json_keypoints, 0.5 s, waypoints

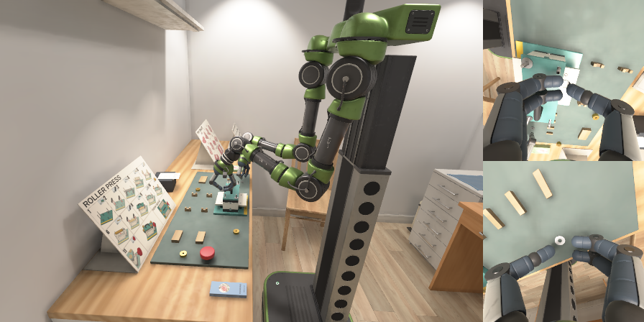R 402 -326 888, 0 0 -100, -38 -92 0, 22, tips 0 -20 130, 12 19 131, -12 19 131. L 483 1 977, 1 -1 -100, 100 9 1, 4, tips 0 13 129, 12 -9 131, -12 -8 131. Base. Camera 377 961 1510, 3 -93 -37, -100 -4 3
{"right": {"points": [402.1, -325.4, 1008.5, 410.5, -306.0, 888.5, 394.2, -345.1, 888.5], "thumb": [0.0, -20.4, 129.7], "index": [11.5, 19.1, 130.9], "middle": [-11.5, 19.2, 131.1]}, "left": {"points": [482.2, 2.0, 1097.3, 494.9, 2.2, 977.4, 471.3, -0.1, 977.2], "thumb": [0.0, 12.6, 129.4], "index": [11.5, -8.8, 130.8], "middle": [-11.5, -7.6, 130.7]}, "base": [0.0, 0.0, 0.000]}

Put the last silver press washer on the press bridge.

{"right": {"points": [402.4, -325.5, 1008.3, 410.8, -306.0, 888.3, 394.5, -345.2, 888.3], "index": [11.5, 19.2, 130.8], "middle": [-11.5, 19.3, 131.0]}, "left": {"points": [469.6, 7.0, 1098.8, 479.7, 7.2, 978.8, 459.8, 5.4, 978.8], "thumb": [0.0, 8.8, 127.4], "index": [11.5, -7.1, 129.6], "middle": [-11.5, -5.8, 129.6]}, "base": [-0.1, 0.0, 0.000]}
